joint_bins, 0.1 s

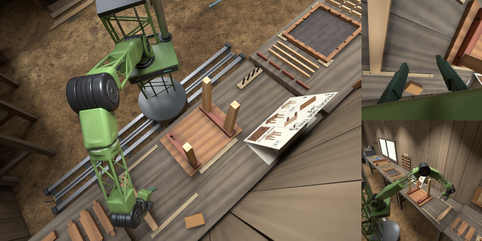R joints 9 51 82 11 64 106, 922 -102 156, -24 22 -95, -81 49 32, 65. Torso joints 643. Base. Camera 993 157 1157, -39 -2 -92, 25 96 -13

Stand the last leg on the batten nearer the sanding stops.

128 131 123 118 130 143 159 128 128 128 128
